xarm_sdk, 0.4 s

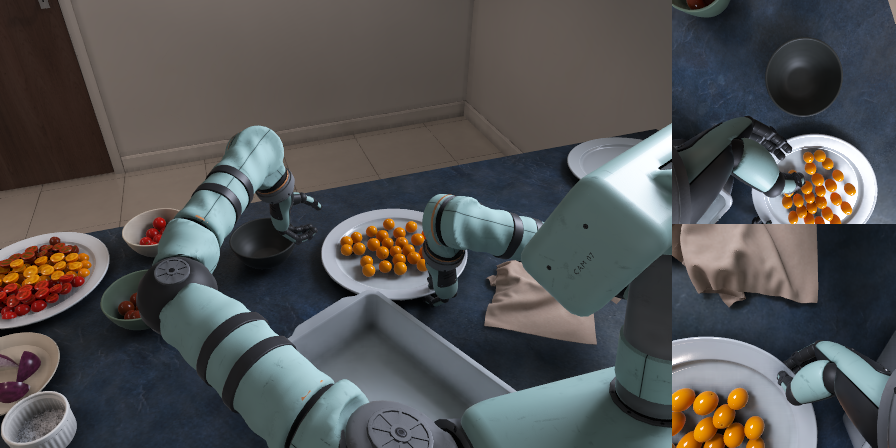R 526 18 31, 78 15 -61, -60 -12 -79, 0, tips 17 51 95, 18 59 106, 3 58 109. L 647 191 126, 34 -79 -51, 21 -47 86, 29, tips 13 -19 104, 18 -60 106, 4 -60 105. Camera -182 320 712, 79 -16 -58, -24 -97 -6
right.set_servo_cartesian([526.4, 18.4, 30.5, -127.7, -0.1, -78.9])
right.set_gripper_position(0)
right.move_thumb(17.3, 50.6, 94.8)
right.move_index(18.0, 59.5, 106.2)
right.move_middle(2.7, 57.5, 109.2)
left.set_servo_cartesian([647.1, 190.8, 126.4, 120.9, 0.0, 23.7])
left.set_gripper_position(302)
left.move_thumb(13.0, -19.0, 104.1)
left.move_index(17.7, -60.2, 105.6)
left.move_middle(3.5, -60.2, 105.1)

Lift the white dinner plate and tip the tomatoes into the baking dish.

right.set_servo_cartesian([518.2, 17.1, 31.8, -128.2, -0.1, -79.0])
right.move_thumb(20.2, 67.1, 81.0)
right.move_index(17.5, 47.2, 104.1)
right.move_middle(3.3, 49.8, 106.2)
left.set_servo_cartesian([647.5, 190.8, 125.9, 120.9, 0.1, 23.7])
left.set_gripper_position(301)
left.move_thumb(13.1, -18.7, 104.1)
left.move_index(17.7, -60.6, 105.3)
left.move_middle(3.5, -59.8, 105.2)
